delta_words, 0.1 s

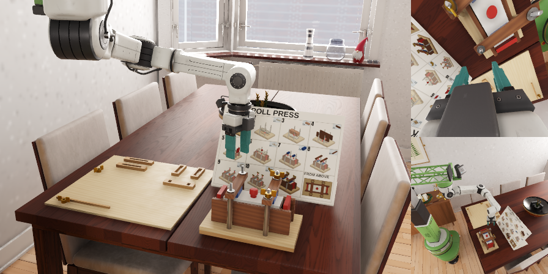R 106 491 1258, 1 100 0, -69 0 -73, 56. Base. Camera 694, 1 33 94, 100 -2 0

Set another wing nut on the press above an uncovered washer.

R left 48 down 8 away 27 ccw 1 B500500500
